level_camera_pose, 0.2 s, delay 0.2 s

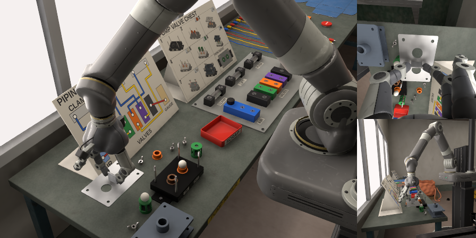R -182 756 768, 1 100 0, -83 1 56, 28, tips 0 -26 176, 30 102 174, 0 25 178, -30 100 175. Camera 1671, 0 60 80, 100 0 0
R455689442501600500417501556028t500500500i500500500m500500500r500500500

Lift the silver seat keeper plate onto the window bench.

R449709440500600500417500555013t500506498i500506496m500490497
